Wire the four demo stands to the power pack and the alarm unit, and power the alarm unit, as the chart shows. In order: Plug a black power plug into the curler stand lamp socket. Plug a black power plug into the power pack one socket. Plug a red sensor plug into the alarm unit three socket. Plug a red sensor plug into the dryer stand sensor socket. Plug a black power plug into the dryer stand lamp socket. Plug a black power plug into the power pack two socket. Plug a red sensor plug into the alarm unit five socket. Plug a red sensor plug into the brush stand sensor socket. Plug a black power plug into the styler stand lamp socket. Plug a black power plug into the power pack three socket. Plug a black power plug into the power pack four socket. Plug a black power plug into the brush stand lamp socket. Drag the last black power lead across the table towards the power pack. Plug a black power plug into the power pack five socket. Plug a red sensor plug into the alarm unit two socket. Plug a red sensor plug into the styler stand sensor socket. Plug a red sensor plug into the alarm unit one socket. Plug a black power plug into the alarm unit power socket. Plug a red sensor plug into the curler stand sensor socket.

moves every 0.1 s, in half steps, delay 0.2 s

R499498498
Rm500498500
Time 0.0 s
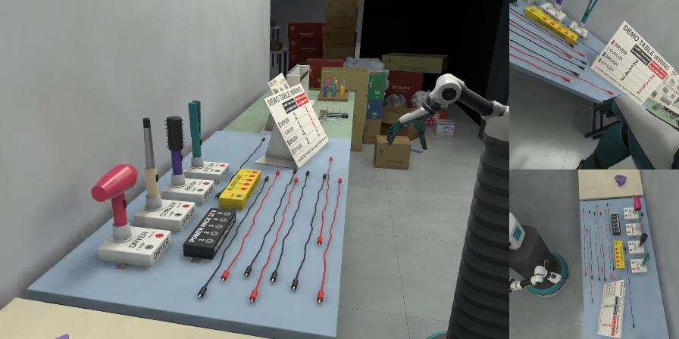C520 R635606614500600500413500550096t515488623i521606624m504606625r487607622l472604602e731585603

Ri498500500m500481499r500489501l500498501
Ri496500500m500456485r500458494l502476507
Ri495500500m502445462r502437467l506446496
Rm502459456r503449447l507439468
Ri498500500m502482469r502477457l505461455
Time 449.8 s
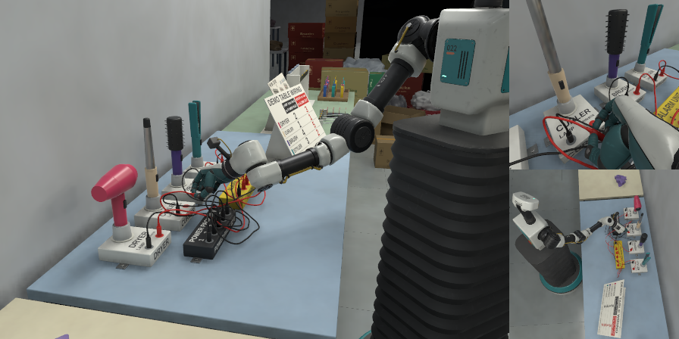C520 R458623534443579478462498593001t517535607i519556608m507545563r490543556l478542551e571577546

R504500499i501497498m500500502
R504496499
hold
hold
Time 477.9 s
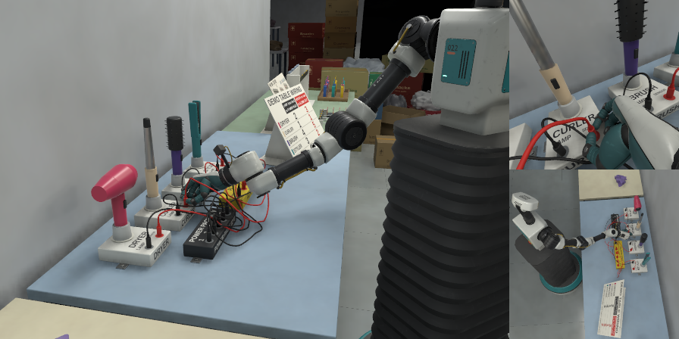C520 R450630543441566453438500579002t521535607i519557608m506545563r490543556l478542551e569579560

R504496499t499518489i503484489m500499502r500499502l500499501
R504498499t498505497i501497496m500500506r500499503l501499503
R506498501t497496500i499506500m500499510r500498508l501498507
R507496502t496494501i498508500m500499509r500499505l501499504
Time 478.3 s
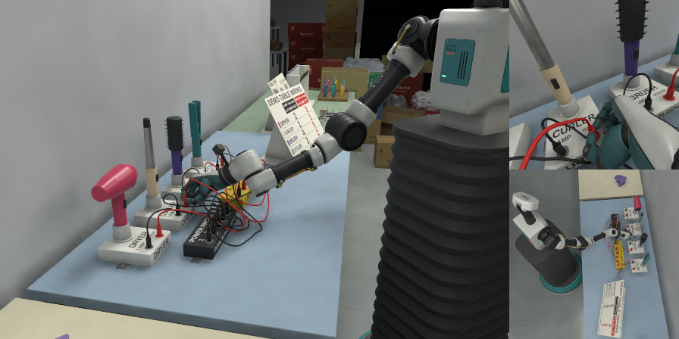C520 R450630543442567454438501579001t521535607i519557608m506544564r490543557l478541551e570579560

R510488507t497493502i498509501m500500502
R514480512t499497500i499504500m500500502r500500502l500500502
R519470515502500499500
R520462520504500495500i500499500r500500502
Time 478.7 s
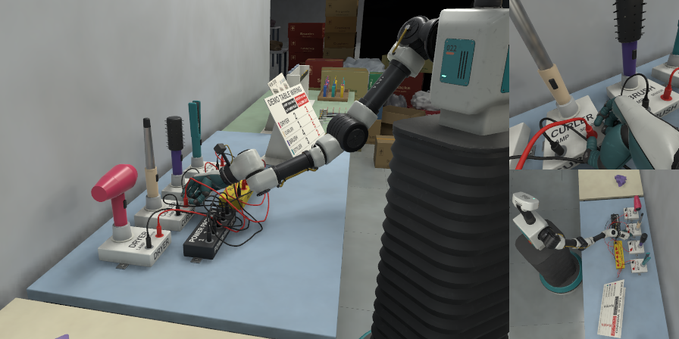C520 R452629544442567454438501579011t517529608i517566608m506544572r490541563l479540557e572581562

R521448524508500491500r500500502l500500501
R518438527512500486500
R516422521514500482500r500499501
R514414512517500480500l501499501
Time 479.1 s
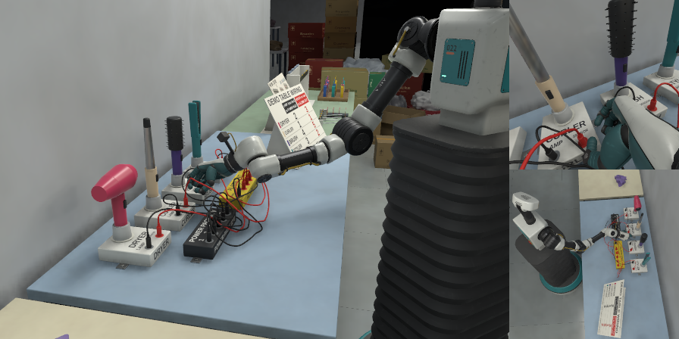C520 R456619550446572457439501579010t517529607i517565608m506543574r490541565l478540559e576584566

R517404502519500478500
R522400493516500478500
R534402485512500483500
R543406480509500488500
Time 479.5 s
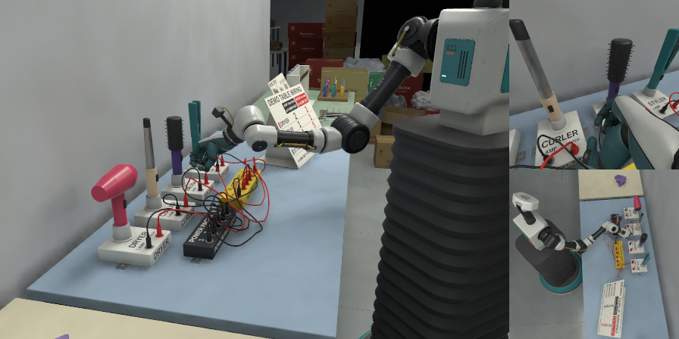C520 R459604551456583465439501579010t517529607i517565608m506543574r490540566l479539560e574583566

R555412476505500494500
R561420474505500496500
R563440477505500496500
R554458482504500495500
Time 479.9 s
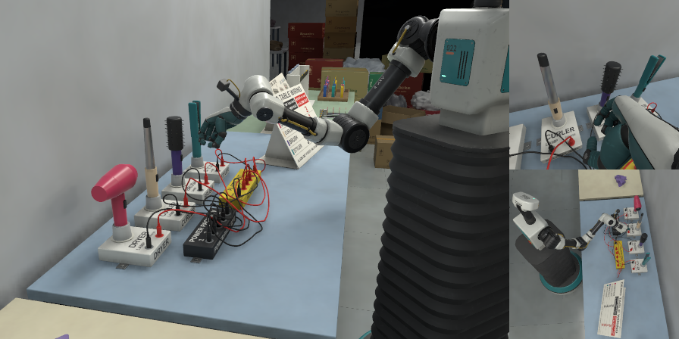C520 R468586547462587470438501579010t517529607i517565608m506543574r490540566l479539560e572581561

R533478487
hold
hold
hold
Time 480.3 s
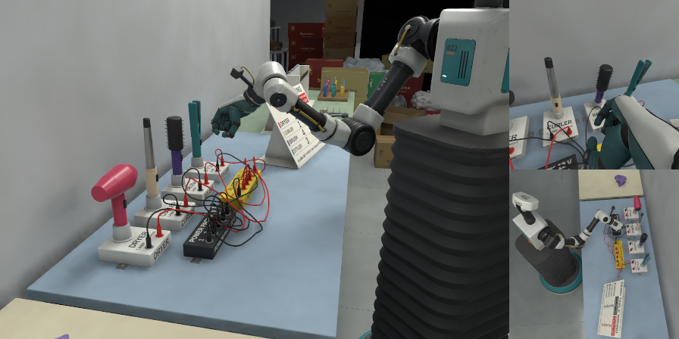C520 R477580544465589471438501579010t517529607i517565608m506543574r490540566l479539560e575582555

R503496500
hold
hold
hold
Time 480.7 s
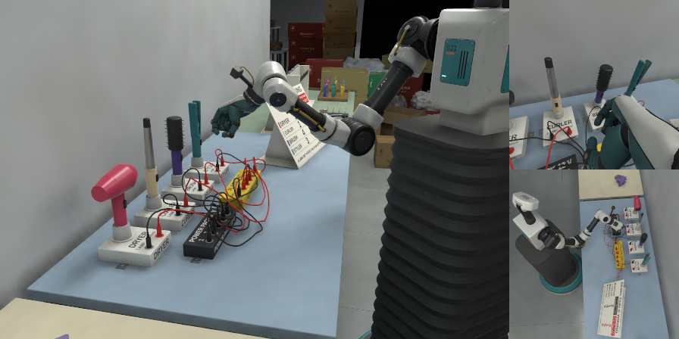C520 R477580544465589471438501579010t517529607i517565608m506543574r490540566l479539560e575582555

hold
hold
hold
hold
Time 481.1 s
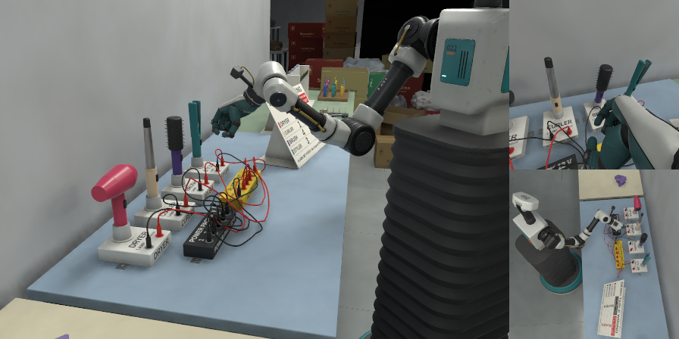C520 R477580544465589471438501579010t517529607i517565608m506543574r490540566l479539560e575582555

hold
hold
hold
hold
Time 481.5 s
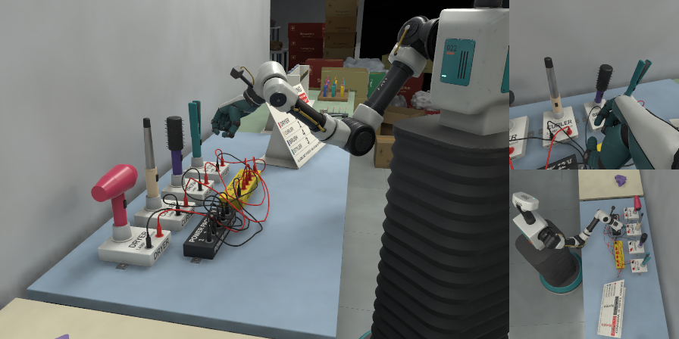C520 R477580544465589471438501579010t517529607i517565608m506543574r490540566l479539560e575582555

done
